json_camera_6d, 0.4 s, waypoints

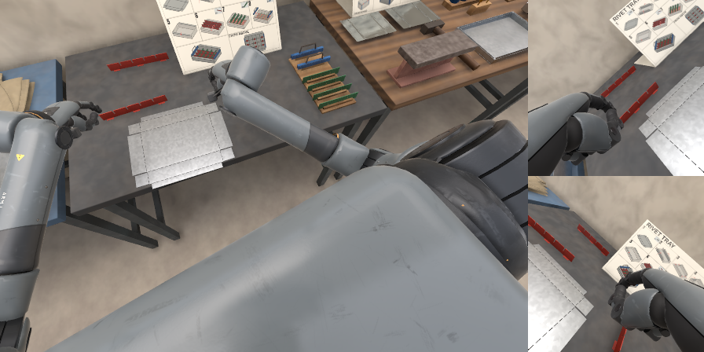R -113 -241 676, -8 30 95, -50 -84 22, 0, tips 35 77 94, 30 110 120, 6 40 65, -13 38 60. L -467 -124 625, -1 29 96, 17 94 -28, 0, tips 35 -77 94, 30 -110 120, 6 -41 64, -13 -38 60. Base. Camera 1459, 0 -42 -91
{"right": {"position": [-0.113, -0.241, 0.676], "rotation": [-0.861, 0.459, -0.218, -0.502, -0.836, 0.221], "gripper": 0.000, "thumb": [0.035, 0.077, 0.094], "index": [0.030, 0.110, 0.120], "middle": [0.006, 0.040, 0.065], "ring": [-0.013, 0.038, 0.060]}, "left": {"position": [-0.467, -0.124, 0.625], "rotation": [0.985, -0.164, 0.062, 0.175, 0.944, -0.280], "gripper": 0.000, "thumb": [0.035, -0.077, 0.094], "index": [0.030, -0.110, 0.120], "middle": [0.006, -0.041, 0.064], "ring": [-0.013, -0.038, 0.060]}, "base": [0.000, 0.000, 0.000]}

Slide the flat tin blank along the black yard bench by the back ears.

{"right": {"position": [-0.168, -0.260, 0.767], "rotation": [-0.862, 0.455, -0.225, -0.504, -0.820, 0.271], "gripper": 0.000, "thumb": [0.035, 0.077, 0.094], "index": [0.029, 0.110, 0.120], "middle": [0.006, 0.040, 0.065], "ring": [-0.013, 0.037, 0.060]}, "left": {"position": [-0.461, -0.162, 0.724], "rotation": [0.985, -0.160, 0.067, 0.173, 0.924, -0.341], "gripper": 0.000, "thumb": [0.035, -0.077, 0.095], "index": [0.029, -0.110, 0.120], "middle": [0.006, -0.041, 0.064], "ring": [-0.013, -0.038, 0.060]}, "base": [0.000, 0.000, 0.000]}
